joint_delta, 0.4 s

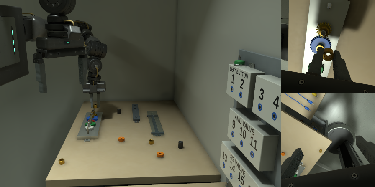R joints 131 33 -113 128 -70 28 -141, 418 -222 356, 0 0 -100, -59 -80 0, 110. L joints 85 67 -109 128 -72 -16 65, 350 403 94, 1 0 -100, 99 12 1, 21. Torso joints 835. Base. Camera 654 -881 517, -5 96 -27, 100 6 0

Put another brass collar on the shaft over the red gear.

R500499501502501500503500 L495406450546523449630479 B500500500
